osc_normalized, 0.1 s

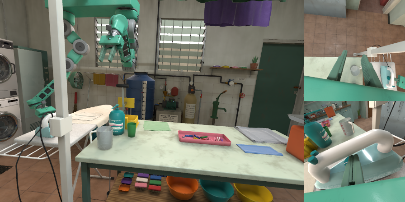R 139 -222 130, 18 90 -39, 98 -19 0, 0. L 321 254 535, 52 -5 -85, -10 -99 0, 40. Base. Camera 990 616 488, -97 -18 -18, -19 98 5

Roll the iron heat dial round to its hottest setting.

[0.000, 0.003, -0.009, 0.000, 0.000, 0.000, 1.00, 0.000, 0.000, 0.000, 0.000, 0.000, 0.000, 0.24, 0.000, 0.000, 0.000]
